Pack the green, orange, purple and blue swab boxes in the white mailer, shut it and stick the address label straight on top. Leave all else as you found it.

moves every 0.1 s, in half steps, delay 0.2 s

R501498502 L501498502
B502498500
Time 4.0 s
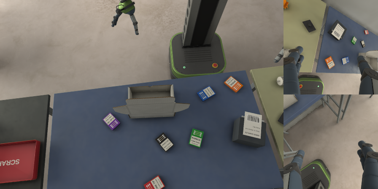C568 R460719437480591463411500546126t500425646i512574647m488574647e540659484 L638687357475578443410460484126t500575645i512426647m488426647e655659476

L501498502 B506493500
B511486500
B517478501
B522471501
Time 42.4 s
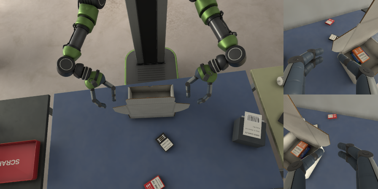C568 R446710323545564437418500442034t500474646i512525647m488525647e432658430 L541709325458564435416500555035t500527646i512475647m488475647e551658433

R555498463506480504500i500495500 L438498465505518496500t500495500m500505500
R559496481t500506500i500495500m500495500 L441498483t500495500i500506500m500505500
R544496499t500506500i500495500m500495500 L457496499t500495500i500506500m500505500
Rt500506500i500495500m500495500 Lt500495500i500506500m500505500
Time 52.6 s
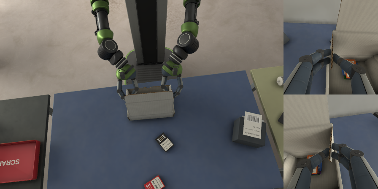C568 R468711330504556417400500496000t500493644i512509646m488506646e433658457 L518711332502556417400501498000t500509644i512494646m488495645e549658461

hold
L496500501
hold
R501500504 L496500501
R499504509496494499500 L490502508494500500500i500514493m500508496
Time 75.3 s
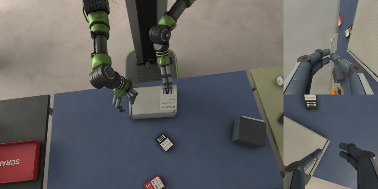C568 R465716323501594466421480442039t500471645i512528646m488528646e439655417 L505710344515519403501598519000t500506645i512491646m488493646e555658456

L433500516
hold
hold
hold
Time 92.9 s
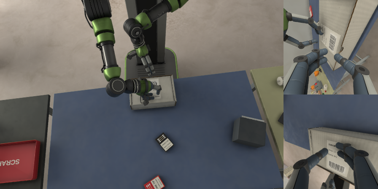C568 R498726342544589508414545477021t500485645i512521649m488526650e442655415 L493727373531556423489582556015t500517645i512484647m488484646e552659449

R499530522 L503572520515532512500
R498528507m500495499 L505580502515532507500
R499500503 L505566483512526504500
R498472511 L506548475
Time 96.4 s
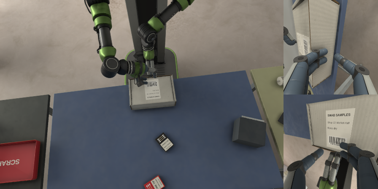C568 R489719360545589504412545485052t500466646i512536647m488536647e436659440 L494743375505567426496574567015t500517645i512484647m488484646e555659452

R375432524500544500500 L501500457
R390440521500540500500 L503500454500504500500
R413452519500532500500 L503500456
R445470512501520502500 L504498458500504500500m500499500
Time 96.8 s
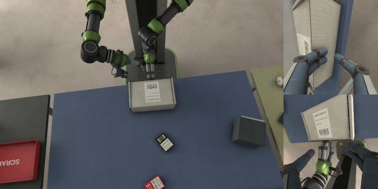C568 R469708364545589493411546506079t500451646i512547647m488547647e437659454 L494744369504567426497574567015t500517645i512484647m488485646e551659451

R471484508 L503498461
R489494504501504502500 L503500473
R497498503
L501498496
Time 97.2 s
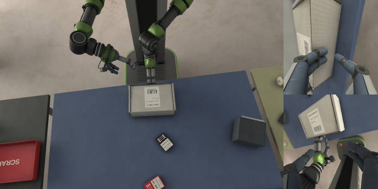C568 R462705365544589489412545514079t500451646i512548647m488548647e438658458 L494744362503567426498574567016t500517645i512484647m488484646e549659449

L500498500
hold
hold
L504484524501500502500
L511466547504502501500t500505500i500496500m500496500
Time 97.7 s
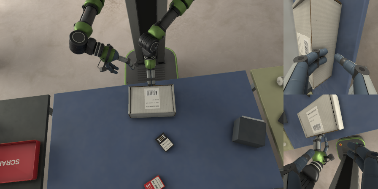C568 R462705365544589489412545515079t500451646i512548647m488548647e438658458 L494743361503567426498574567016t500517645i512484647m488484646e548659448

L528444564509504501500t500513500i500487500m500487500
L545428571511506500500t500521500i500479500m500480500
L564414564513510500500t500525500i500474500m500475500
L579406552515512499500t500521500i500479500m500479500
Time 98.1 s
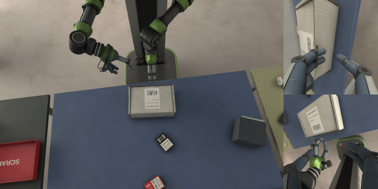C568 R462705365544589489412545515079t500451646i512548647m488548647e438658458 L498735371501570429499571570046t500532646i512469647m488470647e555658455

L587402545516514498500
L589402540515516499500
L576414534513514500500
L561432527510510498500
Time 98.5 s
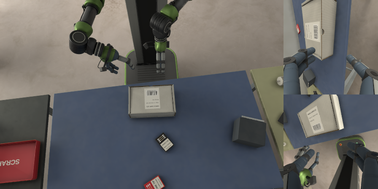C568 R462705365544589489412545515079t500451646i512548647m488548647e438658458 L510722378496576435505565576078t500549646i512453647m488453647e563655468

L538456518
L521478510504504499500
hold
hold
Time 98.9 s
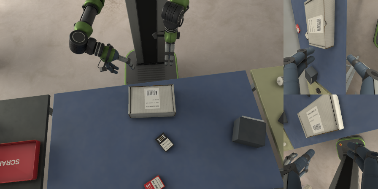C568 R462705365544589489412545515079t500451646i512548647m488548647e438658458 L518713381493579439508562578080t500549646i512453647m488453647e564653476

hold
hold
hold
hold
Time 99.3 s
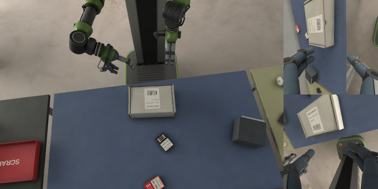C568 R462705365544589489412545515079t500451646i512548647m488548647e438658458 L518713381493579439509561578080t500549646i512453647m488453647e563653476

hold
hold
hold
hold
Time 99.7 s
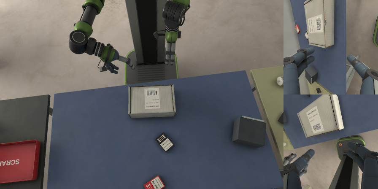C568 R462705365544589489412545515079t500451646i512548647m488548647e438658458 L518713381493579439509561578080t500549646i512453647m488453647e563653476

done
